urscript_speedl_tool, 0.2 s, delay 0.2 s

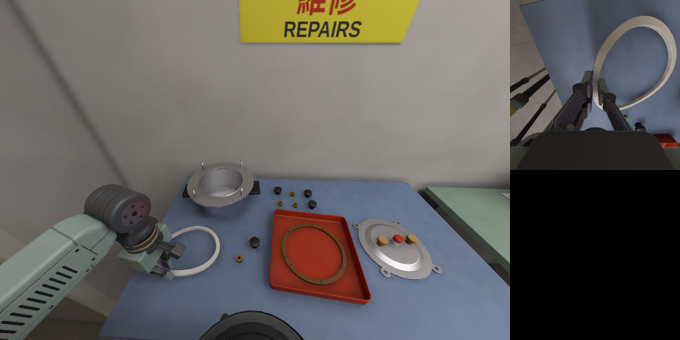R -231 474 191, 0 100 0, 20 0 98, 7. Base. Camera 561, 0 61 79, 100 0 0

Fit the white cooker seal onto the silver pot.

speedl(in_tool([0.001, 0.120, -0.194, 0.00, 0.00, 0.00]), a=5)
rq_move(241)
set_base([0.000, 0.000, 0.00])
